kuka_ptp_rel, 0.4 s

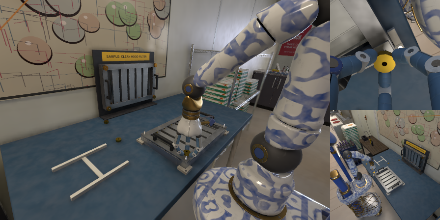R joints 32 -8 40 142 5 45 -116, 301 38 940, -2 -3 -100, -50 86 -2, 22, tips 0 -19 146, 17 9 146, -16 9 146. Torso joints 502. Base. Camera 73 455 1301, 59 -70 -39, -74 -66 7

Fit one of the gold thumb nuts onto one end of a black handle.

PTP_REL {A1 0.10, A2 1.84, A3 0.60, A4 0.57, A5 -1.47, A6 -2.05, A7 1.60}
GRIP(7.1)
